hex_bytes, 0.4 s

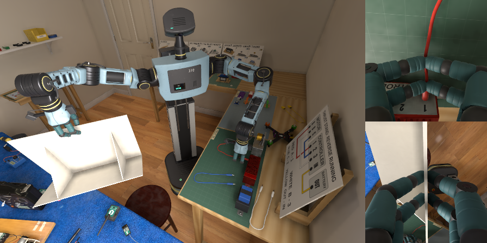R -458 410 495, -5 99 16, -28 -17 95, 0, tips 19 -6 130, 19 6 130, -19 6 130, -19 -6 130. L 257 780 619, 1 100 0, 43 -1 90, 0, tips 19 4 110, 19 -7 110, -19 -6 109, -19 7 110. Base. Camera 800, -5 62 78, 100 8 0

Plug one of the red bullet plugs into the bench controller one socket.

7FA7FB7FE800800800FFF8008008008008008008007FF7F38007FA80D858809809800800800FFF800800800800800800800800800800800800800800800
